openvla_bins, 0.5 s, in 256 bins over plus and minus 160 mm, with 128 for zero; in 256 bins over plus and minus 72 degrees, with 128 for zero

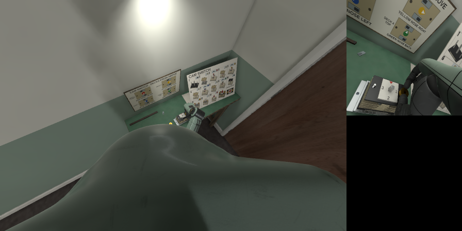R 114 -15 1008, 0 42 91, -19 -89 42, 7, tips 23 37 128, 24 74 130, 8 53 80, -13 49 72. Camera 965, 0 -45 -89

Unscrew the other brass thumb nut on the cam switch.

127 127 128 127 97 68 0 128 128 128 128 128 128 128 129 126 128 130 124
